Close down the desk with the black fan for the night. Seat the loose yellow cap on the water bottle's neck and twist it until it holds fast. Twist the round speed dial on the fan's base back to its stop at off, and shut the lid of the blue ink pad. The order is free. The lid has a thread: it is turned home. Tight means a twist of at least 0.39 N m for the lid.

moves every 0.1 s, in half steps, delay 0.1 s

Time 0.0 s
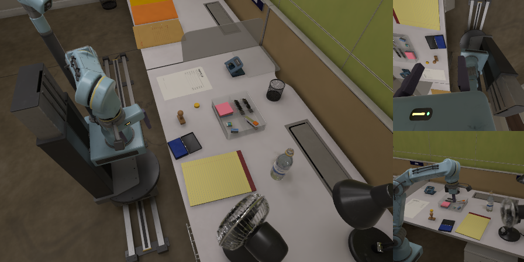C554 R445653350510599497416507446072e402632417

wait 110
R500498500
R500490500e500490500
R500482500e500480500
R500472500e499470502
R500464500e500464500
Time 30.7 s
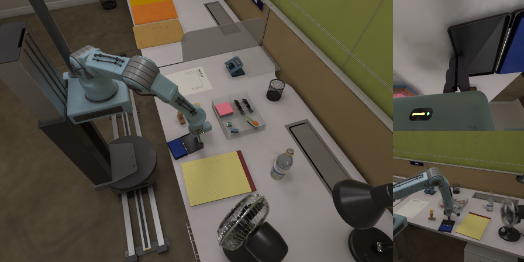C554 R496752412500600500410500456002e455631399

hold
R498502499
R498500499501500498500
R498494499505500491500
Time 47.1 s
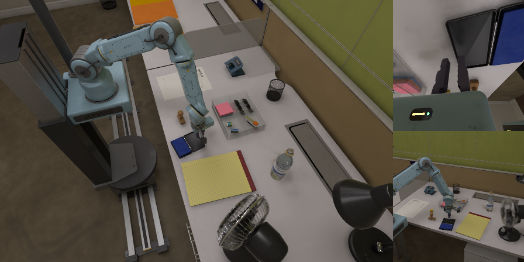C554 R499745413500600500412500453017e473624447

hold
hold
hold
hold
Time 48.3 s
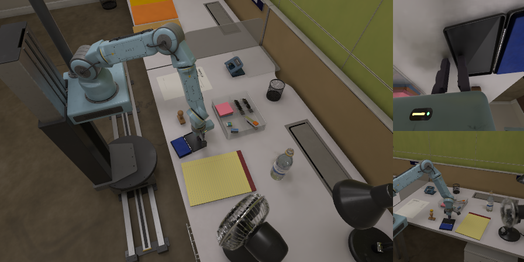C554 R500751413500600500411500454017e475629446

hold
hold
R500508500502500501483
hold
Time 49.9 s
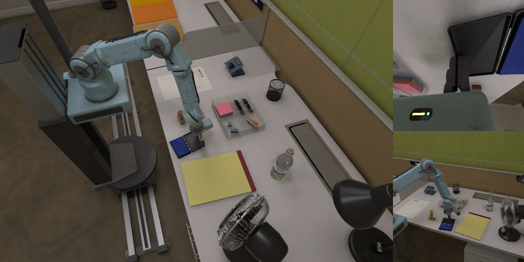C554 R500749414512599506412513455002e470624433

R498482496511500478500
R498486499508500481500
R497486497510500482500
R495486496510500482500
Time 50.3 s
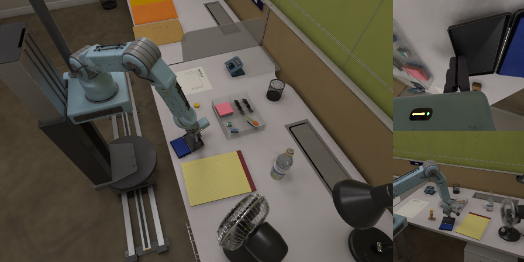C554 R499746413528595514416532456002e455622405

R497484495510500482500e404550384
R499484494510500482500e411550406
R497484495511500478500e408560414
R494482492513500472500
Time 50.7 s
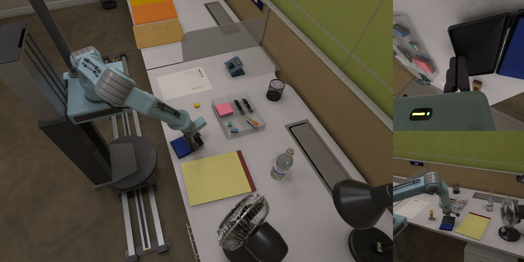C554 R498743413540589521421545459002e435631381

R490480490517502467500
R489480491518502466500
R488482493518500466500
R486484491517500467500
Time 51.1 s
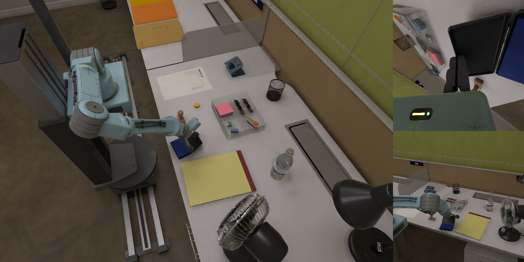C554 R497740412559575530433566466002e412649364

R485486490517500467500
R482488490517500467500e402608489
R482488490517500467500
R482488490516500464500
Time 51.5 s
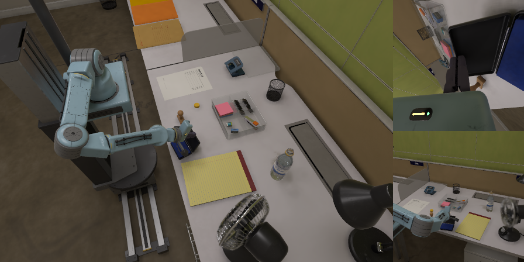C554 R494736410575554539452584475002e390670359

R482490490515500466500
R480492489517500467500
R480494489517500467500e455558517
R480498489517500467500
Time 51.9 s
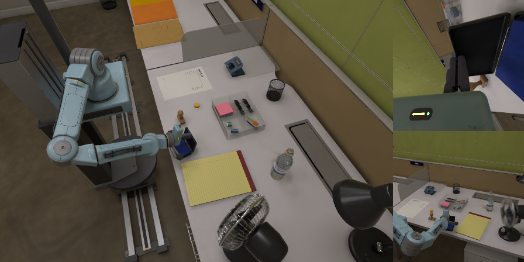C554 R490734408585529544475596487002e374688361

R482498490515500469500
R484498494514498473500e485530511
R488498495510498482500e496512505
R495500496505500491500e500506503
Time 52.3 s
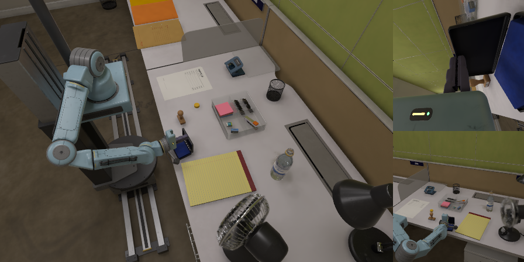C554 R486733406589503546498600499002e368698365

hold
hold
hold
hold
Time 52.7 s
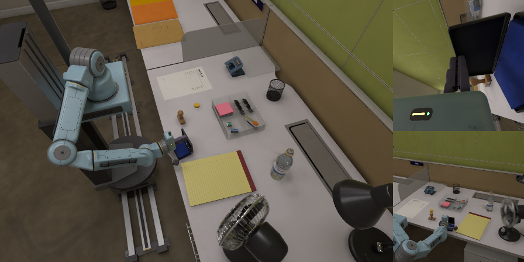C554 R485733406589498546502600501002e368699365

hold
hold
hold
hold
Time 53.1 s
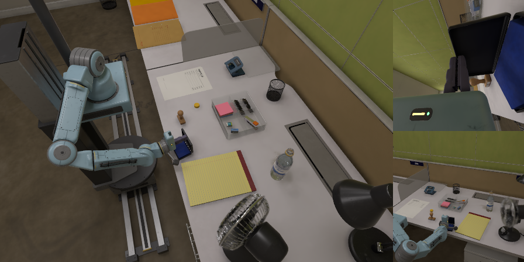C554 R485733406589498546502600501002e368699365

hold
hold
hold
hold
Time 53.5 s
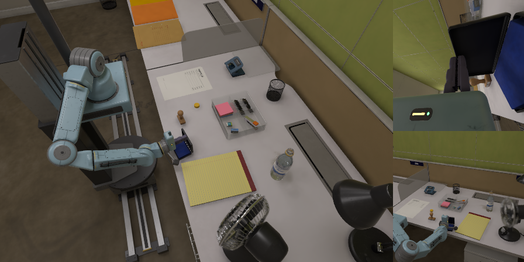C554 R485733406589498546502600501002e368699365

hold
hold
hold
hold
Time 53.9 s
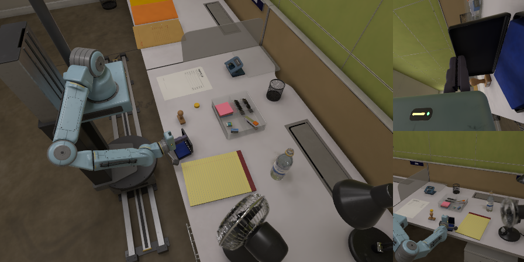C554 R485733406589498546502600501002e368699365

hold
hold
hold
hold
